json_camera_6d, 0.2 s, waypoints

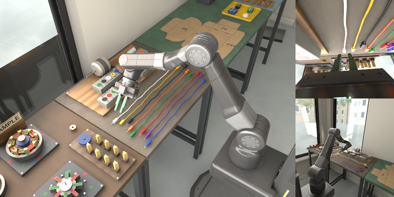R -134 51 1327, -34 94 8, 85 35 -39, 19. Base. Camera 1839, -3 -71 -71
{"arm": {"position": [-0.134, 0.051, 1.327], "rotation": [0.391, 0.063, 0.918, 0.854, 0.348, -0.387], "gripper": 0.019}, "base": [0.000, 0.000, 0.000]}

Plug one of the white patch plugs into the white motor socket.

{"arm": {"position": [-0.135, 0.055, 1.327], "rotation": [0.397, 0.067, 0.916, 0.848, 0.356, -0.393], "gripper": 0.019}, "base": [0.000, 0.000, 0.000]}
